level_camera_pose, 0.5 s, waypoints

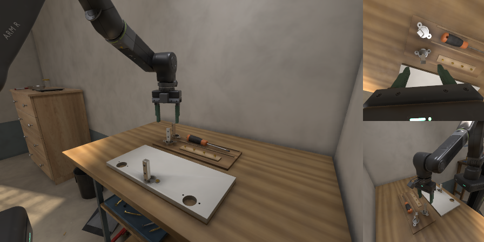R -60 190 665, -1 100 -1, 97 0 -23, 70. Base. Camera 1120, 0 28 96, 100 1 0
R485548416499600499597500477070 B500500500

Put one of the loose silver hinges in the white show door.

R486550418500600500598500480040
